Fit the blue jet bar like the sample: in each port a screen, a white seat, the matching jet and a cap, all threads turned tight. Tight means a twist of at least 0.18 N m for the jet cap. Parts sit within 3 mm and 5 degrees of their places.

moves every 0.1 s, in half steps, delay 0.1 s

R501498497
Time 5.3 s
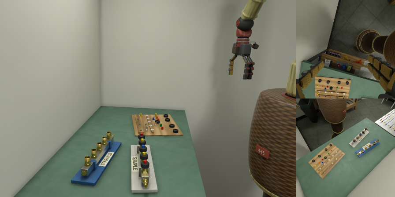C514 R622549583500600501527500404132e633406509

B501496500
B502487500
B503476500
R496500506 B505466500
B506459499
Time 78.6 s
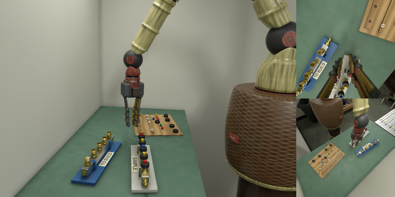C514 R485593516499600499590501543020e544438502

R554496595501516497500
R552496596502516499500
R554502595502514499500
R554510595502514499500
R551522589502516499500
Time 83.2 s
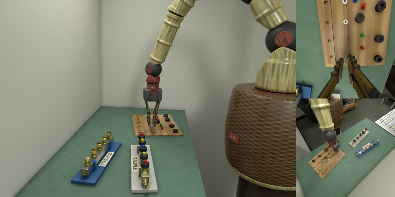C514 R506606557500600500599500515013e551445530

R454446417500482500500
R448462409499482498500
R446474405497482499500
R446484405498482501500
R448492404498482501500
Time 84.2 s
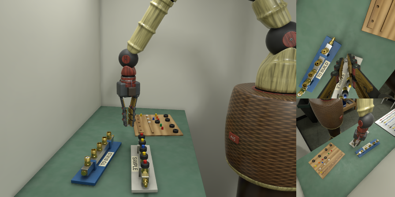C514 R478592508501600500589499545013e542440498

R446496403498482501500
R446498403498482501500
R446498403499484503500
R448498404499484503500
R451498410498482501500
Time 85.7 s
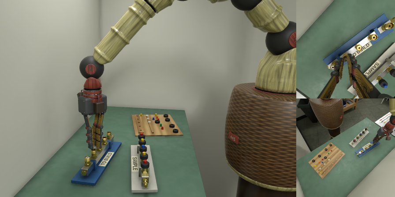C514 R452597463500600500569500572013e530456473

hold
R503498501
R499500503
R499500503
R501500502
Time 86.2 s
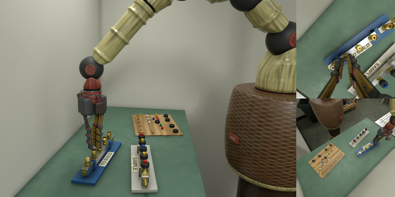C514 R452597463500600500569500572013e529456473

R503502501
R503504501
R503504501
hold
hold
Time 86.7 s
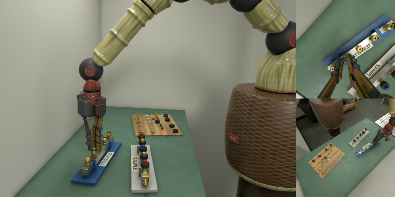C514 R451599463500600500569500572013e528457473

hold
hold
R503496501
R503496503
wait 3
R503496501500498500507
hold
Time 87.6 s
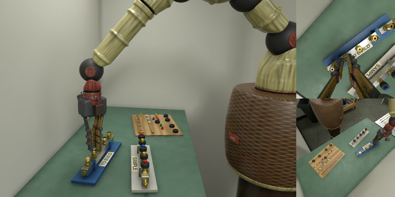C514 R451599463500600500569500572013e528457473

R503496501500500500500
hold
hold
hold
hold
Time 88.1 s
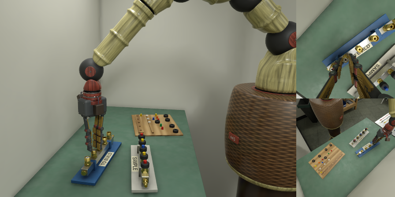C514 R452599463500600500569500572020e528457473

hold
R509484516
R517472536
R528472564500506500500
R539484586500512500500
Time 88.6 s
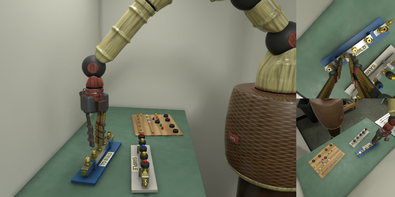C514 R454595471500600500570500571020e531452477

R544494599500514500500
R541496602500514500500
R543498601499514498500
R544498599502516499500
R544496599502516499500
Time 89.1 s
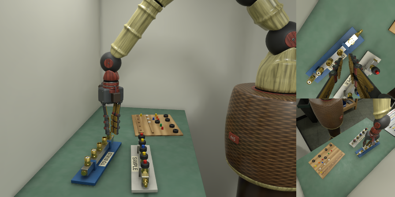C514 R465595495500600499578501562020e534447490

R546496598502514499500
R544496599502514499500
R544496599502514499500
R544496597502514499500
R544496597502514499500
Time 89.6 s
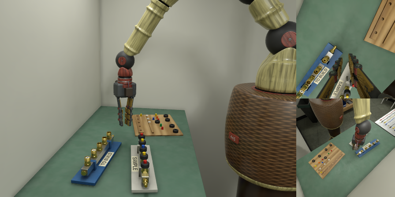C514 R476594523500600500586501551020e539443506

R545498596502514499500
R544496599500514500500
R544496599500514500500
R542496599502514499500
R542496597502514499500
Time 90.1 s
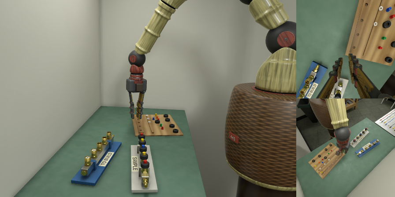C514 R487595550500600499592501539020e546443522

R544496597502514499500
R545500596502514499500
R544506597502516499500
R541516591502516499500
R538528584502514499500
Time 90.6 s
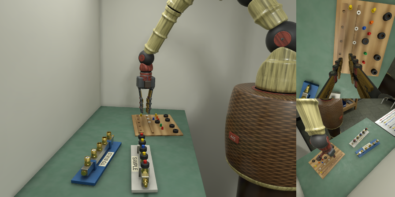C514 R498596577500600499597500526020e552445537

R529542562502514499500
R518546538503514501500
R510540515503512501500
R505526502503508501500
R503512497
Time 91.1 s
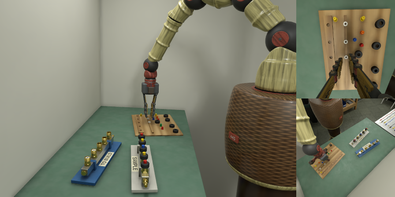C514 R504607590500600499599500514020e554455548

hold
R502496499
hold
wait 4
R503496497
hold
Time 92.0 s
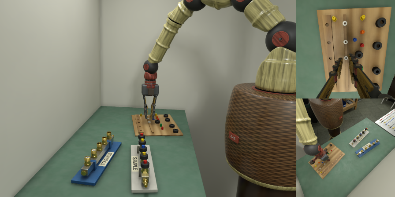C514 R504609589500600500599500513020e553456548

hold
hold
R504512498
R506526498500502500500
R505530496
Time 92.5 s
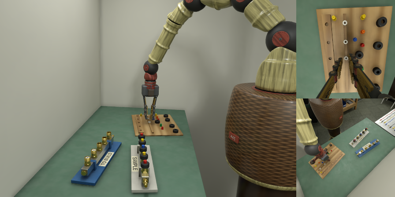C514 R504611589500600500599500513020e553457548

R502520499
hold
R504498498
R503496497500500500491
hold
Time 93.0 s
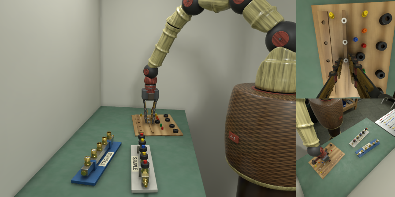C514 R504615589500600500599500512020e552461549

hold
hold
hold
hold
hold
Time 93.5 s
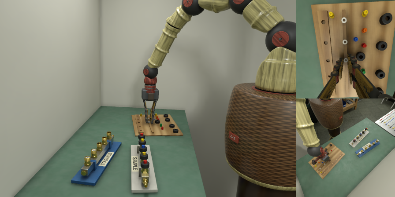C514 R504615589500600500599500512013e552461549

R504496498500500500497
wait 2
R500472496
R498446490501498502500
R489422472501492502500
R481418447500488500500
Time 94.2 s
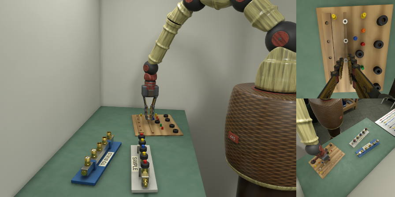C514 R503608588499600500599501513013e553457547

R469428428499486498500
R463446414499484498500
R457462405500484500500
R458474401500484500500
R458482401497484499500
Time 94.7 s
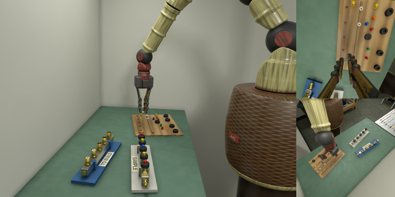C514 R493593566500600501596500527013e551443533

R458488401497484499500
R458492401498484501500
R459496398499484503500
R457496399498484501500
R457496399498484501500
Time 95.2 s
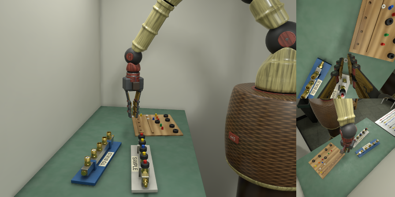C514 R482592539500600500591500541013e545441517

R457498399498484501500
R457498399500484500500
R457496399500484500500
R457496399498484501500
R457496399499484503500
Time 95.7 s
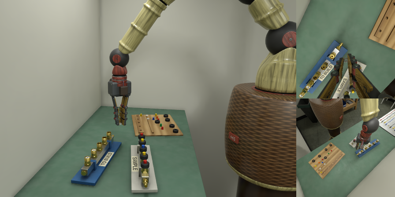C514 R469592511501600501584499554013e538443501

R458496401499484503500
R460498402498484501500
R460498406498484501500
R465504419498484501500
R474510435498486501500
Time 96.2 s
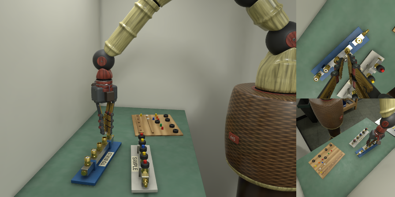C514 R457592485500600501575499567013e533448486

R487518462498488501500
R496518484499492503500
R498510496499496503500
hold
hold
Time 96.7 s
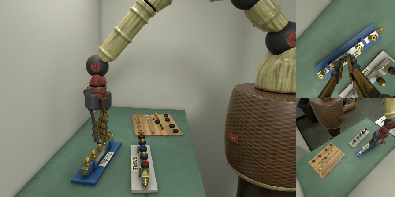C514 R454597477500600500569500572013e530454481

hold
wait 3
R503496503
hold
hold
hold
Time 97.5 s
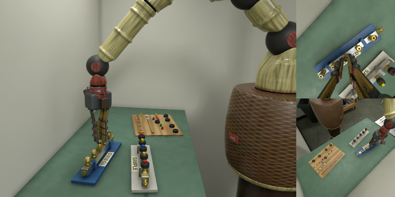C514 R454596478500600500569500572013e530454481

R504500498
R504502498
R504502498
R502500499
R502502499
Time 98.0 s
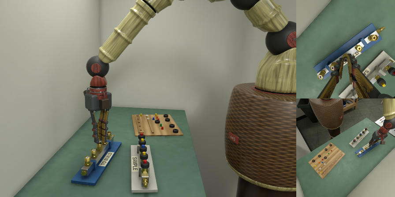C514 R454597478500600500569500572013e530454481

R502504499
hold
hold
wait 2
R504496500500500500507
hold
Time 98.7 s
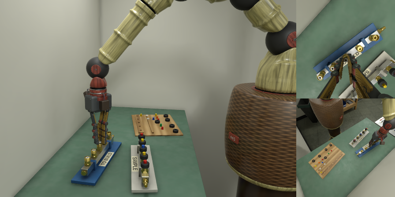C514 R454599478500600500569500572013e529455481

R502498499
hold
hold
hold
hold
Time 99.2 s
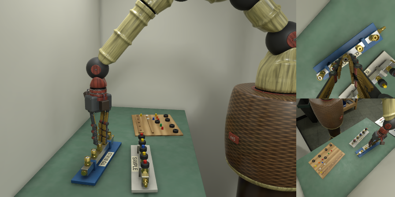C514 R454599478500600500569500572020e529455481

hold
R509482516
R517470536
R526472565500506500500
R537486586500512500500
R540496598500514500500
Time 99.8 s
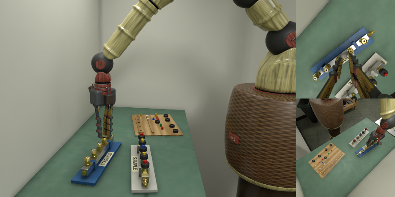C514 R458595488500600500571500570020e532451485

R539496601500514500500
R541498600500514500500
R540496598502514499500
R542496597502514499500
R542496597502514499500
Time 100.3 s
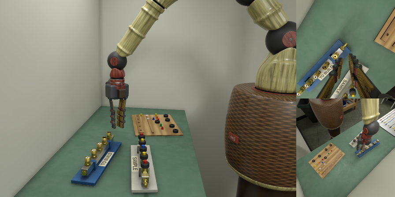C514 R468595515500600500580500560020e536447501

R542496599502514499500
R542496599502514499500
R540496598500516500500
R540496598500516500500
R540496598502514499500
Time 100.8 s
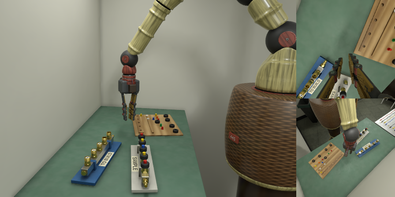C514 R479595543500600499588501548020e542445517

R542496597502514499500
R542496597502514499500
R542496597502514499500
R540496598502514499500
R540498598502514499500
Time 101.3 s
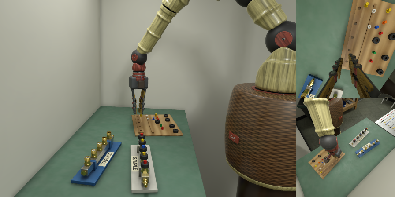C514 R489595570500600499593500536020e548446532

R540500598502514499500
R540504598502514499500
R538514595503514501500
R536528583503516501500
R527540560502516499500
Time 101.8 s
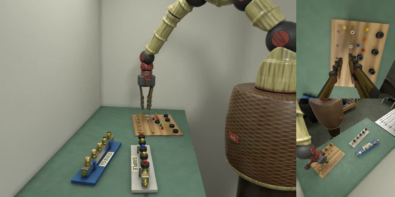C514 R499598597500600499597500523020e554452547

R518546538502514499500
R509540516503510501500
R505528502503508501500
R503512497
hold
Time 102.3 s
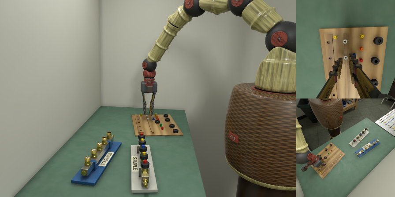C514 R502608604500600500599500513020e555462555

hold
hold
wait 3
R503494497
hold
hold
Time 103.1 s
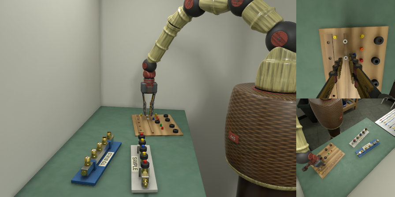C514 R502608604500600500599500513020e554462554

hold
R502508499
R502518499
R503522497
R504520498
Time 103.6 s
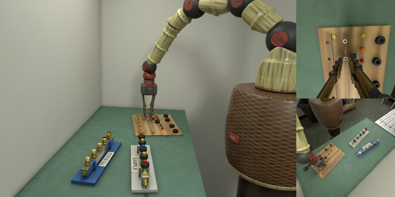C514 R502611604500600500599500513020e554464555

R504516498
R504508498
hold
R503498497500502500500
R501498497500502500491
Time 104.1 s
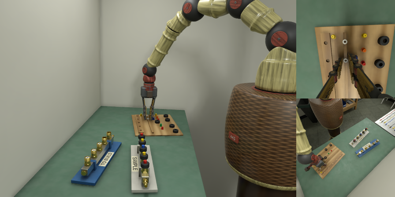C514 R502615604500600500599500513020e553467556

hold
R502496499e493502505
hold
hold
hold
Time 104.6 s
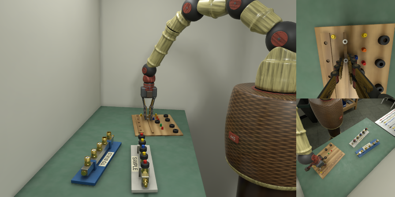C514 R502615604500600500599500512013e553467556

hold
R502496499500500500497
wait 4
R502472495
R500444489500498500500
R491420473501492502500
R484416450500486500500
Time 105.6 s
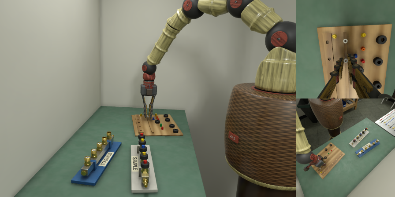C514 R501608603500600500599500513013e554459553

R474424431500484500500
R467440414499484498500
R464458405497484499500
R460468402497484499500
R461478399498484501500
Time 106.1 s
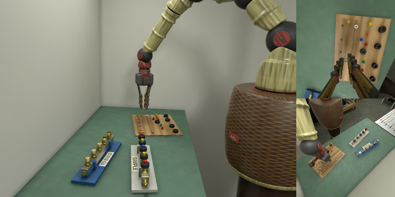C514 R494593584500600501596500526013e552447541

R461486397500484500500
R460492395500484500500
R462496395497484499500
R461496397498484501500
R461496397498484501500
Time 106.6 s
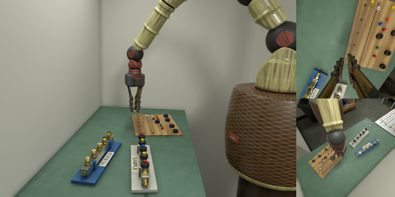C514 R483590556500600501591499540013e546443525

R461496397498484501500
R461496397498484501500
R461496397498484501500
R461496397498484501500
R461496397498484501500
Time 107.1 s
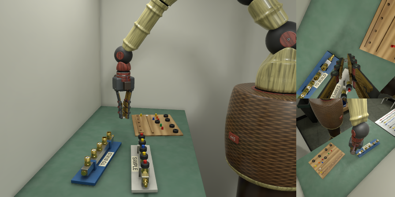C514 R471590529500600500584499554013e540443509

R461496397498484501500
R461498399499484503500
R462502405499486503500
R470512421500486500500
R478520440500484500500
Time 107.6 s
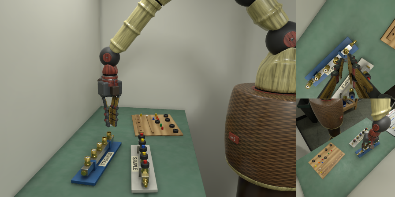C514 R460590501500600500576500566013e534446494

R489526463498486501500
R497522486498490501500
R501512497
hold
R504496500499500503500
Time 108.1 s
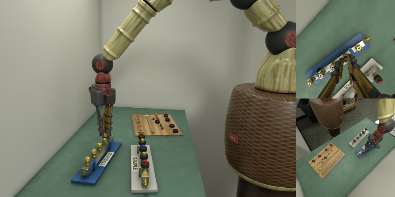C514 R456597492501600500568499573013e531453489

hold
hold
hold
R499500498
R499502498
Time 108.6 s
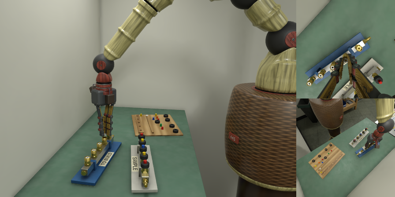C514 R457597493500600500568500573013e531452490

hold
R502500499
R504502498
R504504498
R504502498
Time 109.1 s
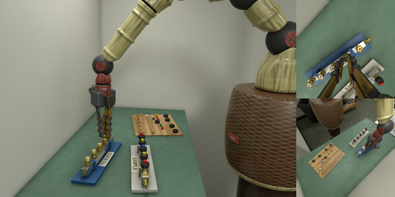C514 R456598493500600500568500573013e530453490

hold
hold
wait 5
R504498498500500500507
hold
hold
